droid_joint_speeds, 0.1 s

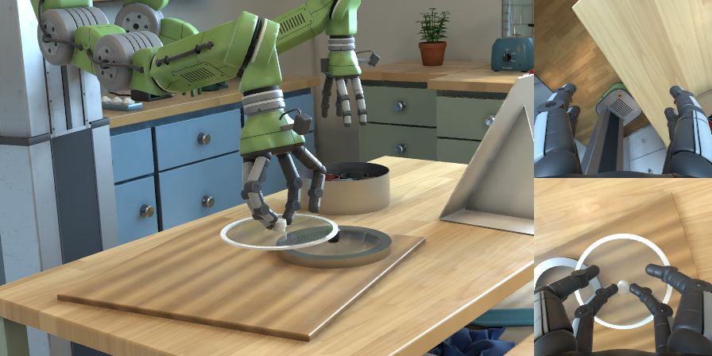R joints 19 28 37 39 144 109 -120, 660 -399 110, 22 -10 -97, -40 -92 1, 60, tips 18 -38 139, 18 38 139, -18 17 149, -18 -15 148. L joints 25 -23 79 59 117 152 -135, 431 359 128, -1 0 -100, 69 -73 -1, 126, tips 18 74 147, 18 -74 147, -18 -74 147, -18 74 147. Torso joints 783. Base. Camera 1224 -1503 446, -46 86 -22, 89 46 -5

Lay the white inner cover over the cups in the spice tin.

[-0.38, -0.59, 0.42, 0.41, -0.28, 0.36, 0.17, 0.52, 0.000, 0.000, 0.000, 0.000, 0.000, 0.000, 0.000, 0.000, 0.000, 0.000, 0.000, 0.000, 0.00, 0.00, 0.00, 0.00, 0.00, 0.00, 0.00, 0.00, 0.000, 0.000, 0.000, 0.000, 0.000, 0.000, 0.000, 0.000, 0.000, 0.000, 0.000, 0.000, 0.000, 0.000, 0.000, 0.00]
